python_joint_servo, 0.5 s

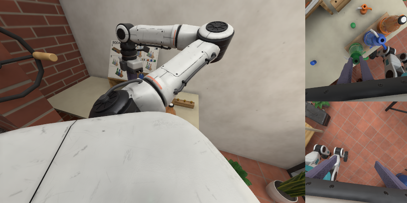R joints 18 109 14 128 -55 102 -138, 264 -353 297, 0 0 -100, 0 -100 0, 128. L joints 111 22 70 118 67 91 65, 76 565 236, 0 0 -100, 48 -87 0, 23. Torso joints 311. Base. Head 79 38. Camera 86 83 532, 15 77 -62, 98 -19 0
right.servo_j([0.313, 1.900, 0.244, 2.242, -0.958, 1.786, -2.415])
right.gripper.move(0.128)
left.servo_j([1.935, 0.385, 1.218, 2.066, 1.174, 1.584, 1.133])
left.gripper.move(0.023)
torso.move(0.311)
base.move(0.000, 0.000, 0.000)
head.move(1.380, 0.669)

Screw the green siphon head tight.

right.servo_j([0.308, 1.907, 0.250, 2.241, -0.953, 1.783, -2.415])
left.servo_j([2.100, 0.333, 1.280, 2.070, 1.078, 1.416, 0.140])
left.gripper.move(0.011)
